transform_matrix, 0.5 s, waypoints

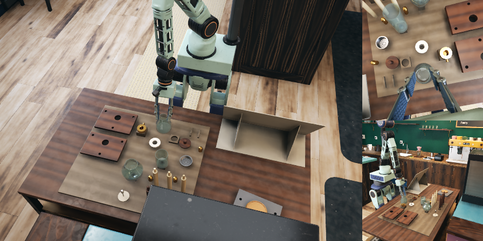R 358 -107 905, 28 1 -96, 4 -100 0, 43. Base. Camera 1266 191 2060, -61 -14 -78, -24 97 1
matrix: 0.960 0.040 0.276 0.358 0.039 -0.999 0.009 -0.107 0.276 0.002 -0.961 0.905; gripper: 0.043
base: 0.000 0.000 0.000

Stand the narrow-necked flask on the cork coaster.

matrix: 0.960 0.041 0.276 0.360 0.040 -0.999 0.009 -0.104 0.276 0.003 -0.961 0.918; gripper: 0.033
